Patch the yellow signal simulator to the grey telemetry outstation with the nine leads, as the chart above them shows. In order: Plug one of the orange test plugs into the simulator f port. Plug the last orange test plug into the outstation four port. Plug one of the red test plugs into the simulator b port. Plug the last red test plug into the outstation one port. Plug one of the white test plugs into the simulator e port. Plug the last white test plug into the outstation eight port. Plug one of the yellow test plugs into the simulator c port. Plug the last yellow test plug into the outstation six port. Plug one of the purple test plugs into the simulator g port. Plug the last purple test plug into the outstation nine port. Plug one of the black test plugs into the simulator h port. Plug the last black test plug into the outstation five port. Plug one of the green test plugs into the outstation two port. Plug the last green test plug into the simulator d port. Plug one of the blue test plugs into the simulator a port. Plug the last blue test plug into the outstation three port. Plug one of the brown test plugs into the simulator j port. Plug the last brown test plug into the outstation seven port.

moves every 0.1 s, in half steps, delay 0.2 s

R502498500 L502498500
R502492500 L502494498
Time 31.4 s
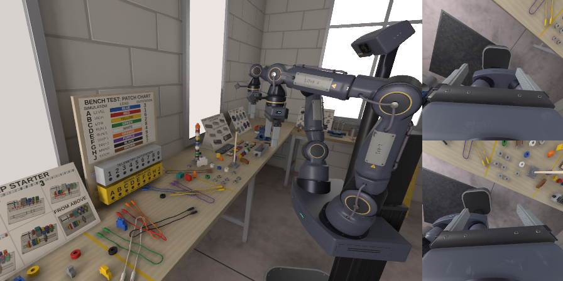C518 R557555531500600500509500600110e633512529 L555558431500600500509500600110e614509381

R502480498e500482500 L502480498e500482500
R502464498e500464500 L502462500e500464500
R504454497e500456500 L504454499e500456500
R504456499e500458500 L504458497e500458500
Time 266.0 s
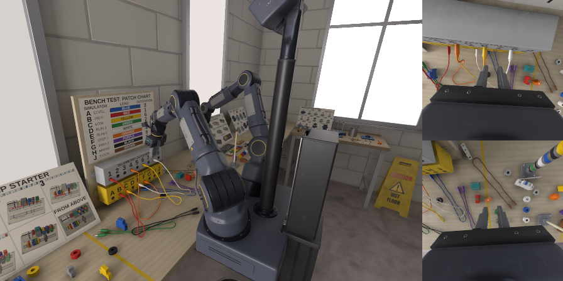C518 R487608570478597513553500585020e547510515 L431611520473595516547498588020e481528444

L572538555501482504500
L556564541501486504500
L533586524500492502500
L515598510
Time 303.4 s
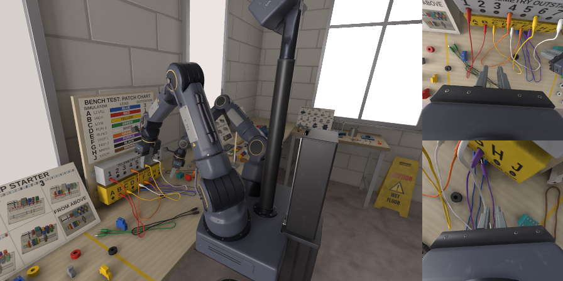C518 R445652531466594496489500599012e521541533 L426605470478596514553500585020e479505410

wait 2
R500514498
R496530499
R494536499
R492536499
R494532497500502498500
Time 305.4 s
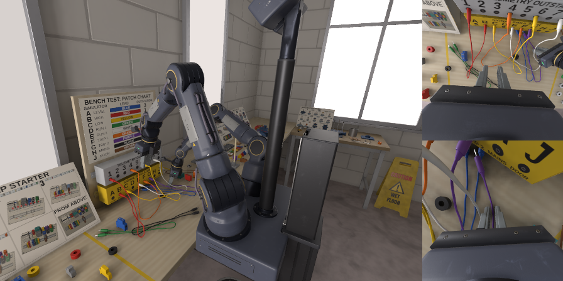C518 R441667531467594496490500599003e512553533 L426605470478596514553500585020e479505410

R517472508500516502500
R526462515500524502500
R531466518500530500500
R531476520500536500500
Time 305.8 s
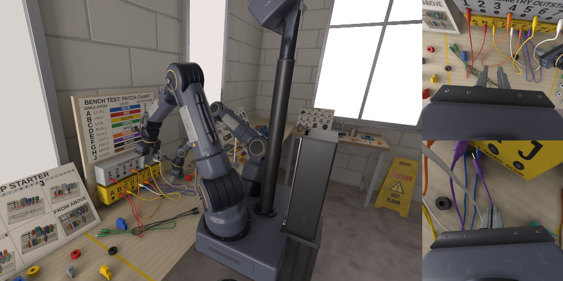C518 R444664533465594499498500600003e514546531 L426605470478596514553500585020e479505410

R531484520500538500500
R532492516500536500500
R538498511502536500500
R543510503502534500500
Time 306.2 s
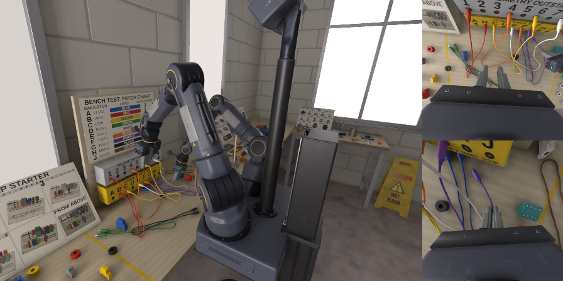C518 R451659538467594509528500596002e512538524 L426605470478596514553500585020e479505410

R545520492500530500500
R543526486500522500500
R535522487500516500500
R523514491500510498500
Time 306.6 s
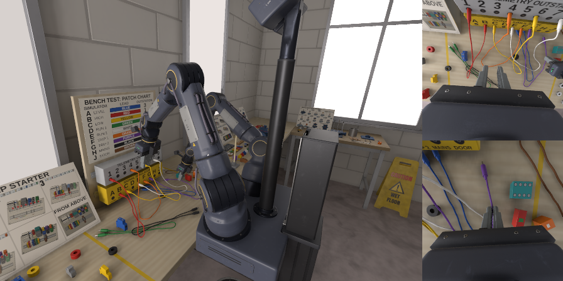C518 R461663537469594517548500588002e504535514 L426605470478596514553500585020e479505410

hold
hold
hold
hold
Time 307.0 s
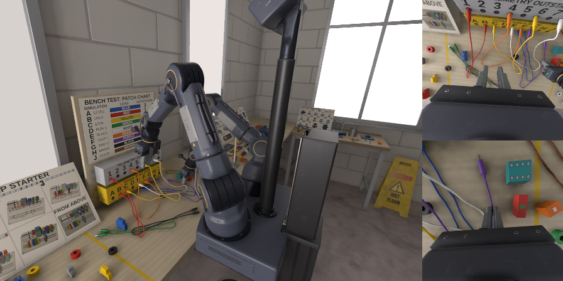C518 R463665536471594518552500585002e502536511 L426605470478596514553500585020e479505410

R502498498500500502517
hold
hold
hold
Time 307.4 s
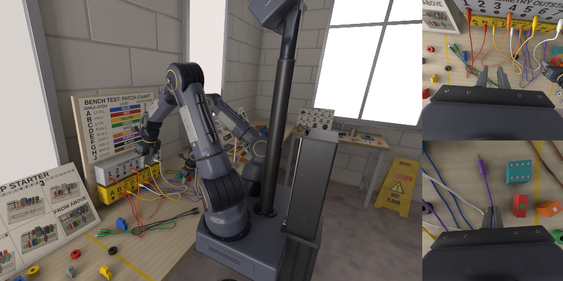C518 R463665536470594518552500585013e502536511 L426605470478596514553500585020e479505410

hold
hold
R500494500
R498476500
R490456501500498500500
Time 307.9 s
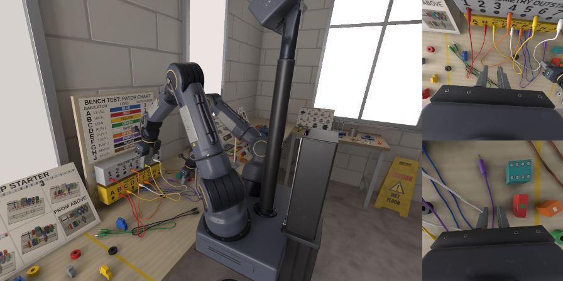C518 R463665536470594518552500585019e502536511 L426605470478596514553500585020e479505410

R465452511500490500500
R441458524500482500500
R437466528500480500500
R445474525500482500500
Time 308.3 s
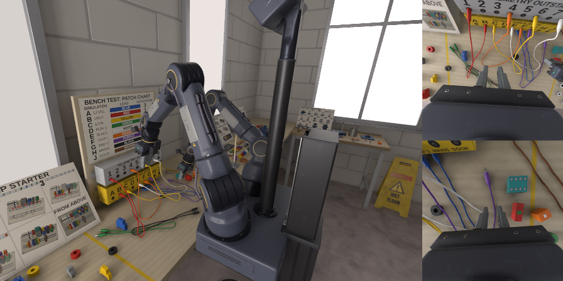C518 R456656539469594516546500589019e510532516 L426605470478596514553500585020e479505410

R456482518500486500500
R471490510500490502500
R486494502
R496496499
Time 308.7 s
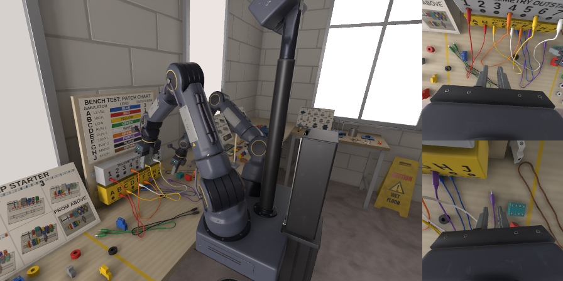C518 R446652544467594512536500593019e513536523 L426605470478596514553500585020e479505410

hold
hold
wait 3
R498516500502500500500
R494532503502500502500
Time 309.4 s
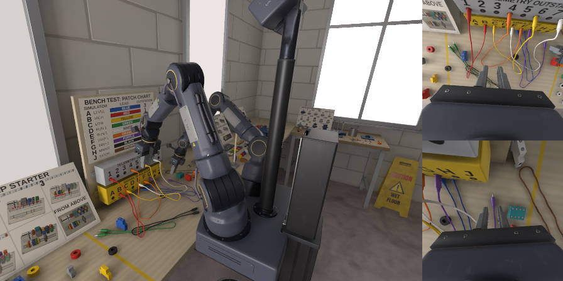C518 R445652544467594512536501593019e513536523 L426605470478596514553500585020e479505410

R492538501
R492534503502500502500
R492532503502498502500
R492528501
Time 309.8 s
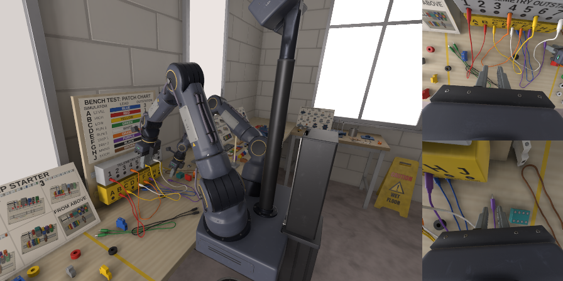C518 R443660545466593513535499594019e509542524 L426605470478596514553500585020e479505410

R494524501500500502500
R494522501
R494516503
R496512501
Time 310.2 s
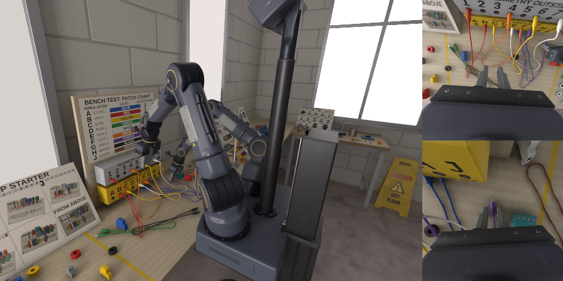C518 R442666545465593513535500594019e506547524 L426605470478596514553500585020e479505410

R498506500
hold
hold
hold
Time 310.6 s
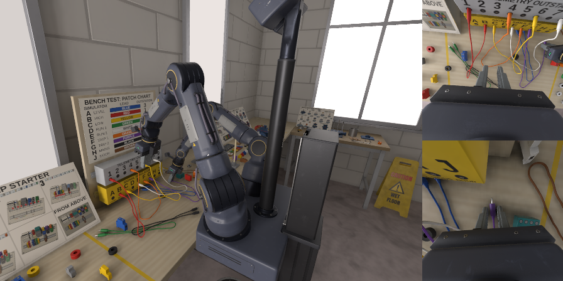C518 R441667545465593513535500594020e505549525 L427605470478596514553500585020e479505410

R500502500500500500480
hold
hold
hold
hold
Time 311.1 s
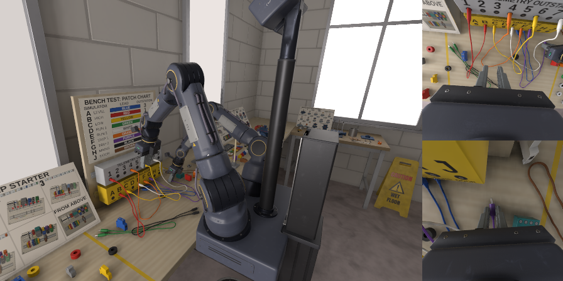C518 R441667545465593513535500594011e506549525 L426605470478596514553500585020e479505410

hold
R500486498
R502460498
R502428498
R503404496500502500500
R505390495500504500500e543432488
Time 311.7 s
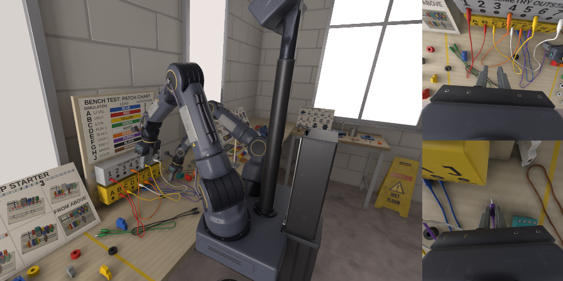C518 R441662545465593513535500594011e508543524 L426605470478596514553500585020e479505410

R507388495500506500500e547434486
R509390493500508500500e544438480
R509388489500508500500
R507392475500510500500
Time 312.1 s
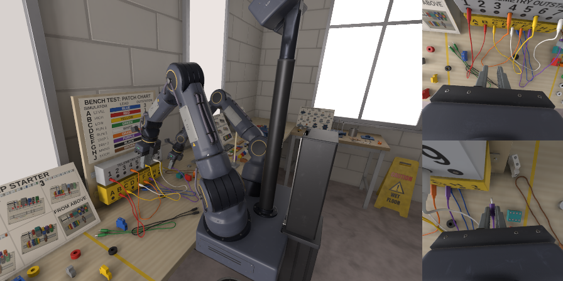C518 R442638545466593515538500592011e518527520 L426605470478596514553500585020e479505410

R504402455500514498500
R491430449500516498500
R470474457500516500500
R461516477500512500500
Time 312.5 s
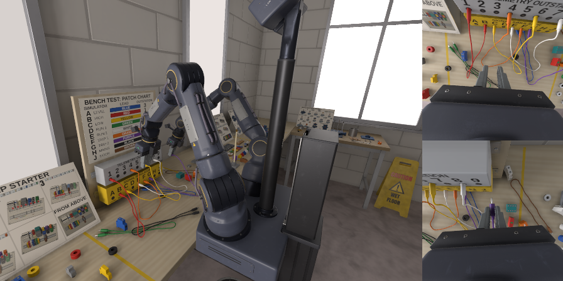C518 R443616538467593517546500589011e524516511 L427605470478596514553500585020e479505410

R465548496
R479556509
R491544507
R498526502
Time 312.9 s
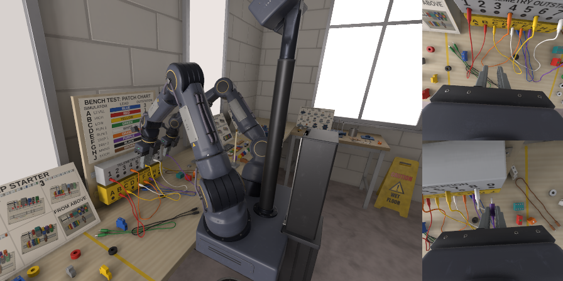C518 R435623535469593519552500585011e515521509 L426605470478596514553500585020e479505410

R500508500
hold
hold
hold
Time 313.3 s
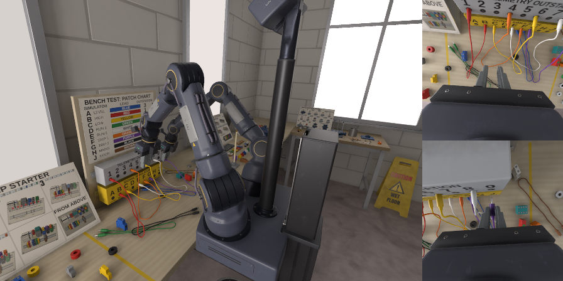C518 R435626535469593519552500585011e513523510 L426605470478596514553500585020e479505410

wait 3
R496498503
R491496505500502502500
R489496508
R491498505
R493498505
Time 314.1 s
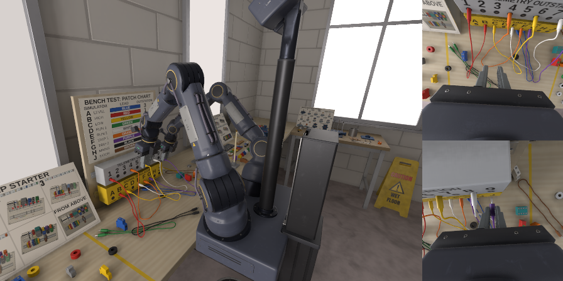C518 R433626536468593520553500585011e512524510 L426605470478596514553500585020e479505410

R492498503
R492498503
R492498503
hold
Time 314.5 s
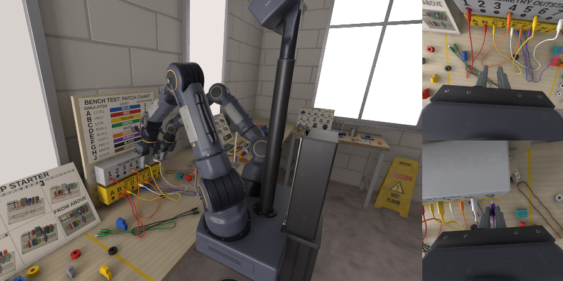C518 R431626538468593520553500585011e511525511 L426605470478596514553500585020e479505410

hold
R494498503502498502500
R487496508
R483496508
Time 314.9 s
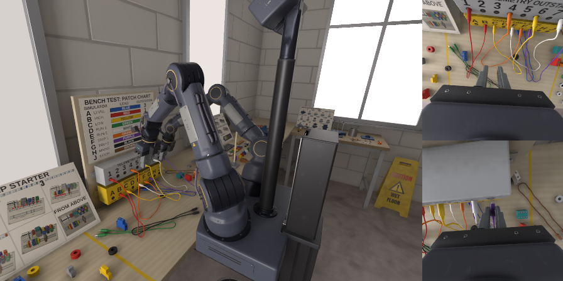C518 R430626538468593520553500585011e511526511 L427605470478596514553500585020e479505410

R481496511
R479496513
R476496513
R479496511
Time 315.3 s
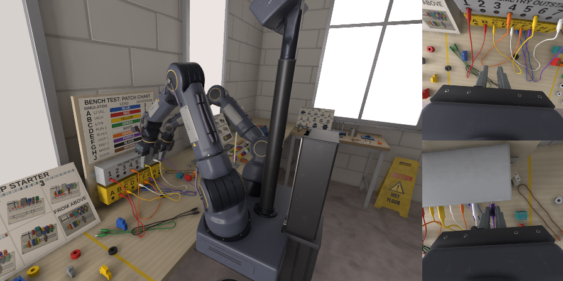C518 R429626539470593519553499585011e509528512 L427605470478596514553500585020e479505410

R483496510
R492496503
R502496498
R504496497
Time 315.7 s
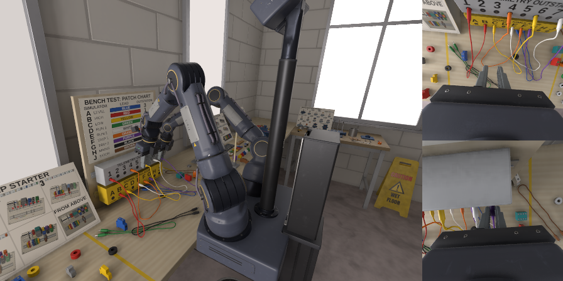C518 R428626540470594519553499585011e509528512 L427605470478596514553500585020e479505410

hold
hold
hold
R501496496500500500510
